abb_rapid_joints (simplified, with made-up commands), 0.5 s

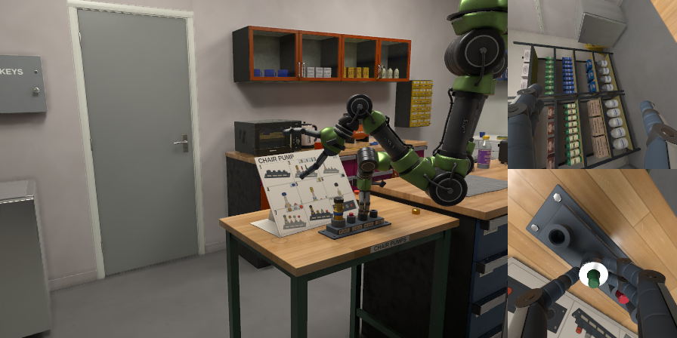R joints -35 6 94 -40 -104 -88, 454 -39 75, 0 1 -100, -41 91 1, 27, tips 0 -22 144, 12 21 146, -12 22 146. L joints 23 2 138 1 -110 0, 527 412 367, 87 36 -34, -31 -14 -94, 126, tips 0 75 145, 12 -74 147, -12 -74 147. Torso joints 814. Base. Camera -13 1424 537, 56 -81 -19, -82 -57 -2
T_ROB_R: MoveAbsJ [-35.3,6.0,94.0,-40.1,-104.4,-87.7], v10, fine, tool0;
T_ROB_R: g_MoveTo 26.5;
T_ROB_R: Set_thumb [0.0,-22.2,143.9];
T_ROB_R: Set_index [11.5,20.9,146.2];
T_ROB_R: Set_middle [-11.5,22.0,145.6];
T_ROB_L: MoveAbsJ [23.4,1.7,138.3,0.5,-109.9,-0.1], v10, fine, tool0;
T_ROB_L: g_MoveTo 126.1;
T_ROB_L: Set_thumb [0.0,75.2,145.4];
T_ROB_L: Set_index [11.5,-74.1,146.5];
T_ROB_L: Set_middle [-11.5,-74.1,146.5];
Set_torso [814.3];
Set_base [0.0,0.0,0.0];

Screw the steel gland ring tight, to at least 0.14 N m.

T_ROB_R: MoveAbsJ [-35.1,0.9,100.1,-37.6,-86.9,-110.9], v50, fine, tool0;
T_ROB_R: g_MoveTo 37.9;
T_ROB_R: Set_thumb [0.0,-27.8,144.3];
T_ROB_R: Set_index [11.5,25.5,146.6];
T_ROB_R: Set_middle [-11.5,26.8,146.1];
T_ROB_L: MoveAbsJ [23.4,1.7,138.4,0.5,-109.9,-0.1], v10, fine, tool0;
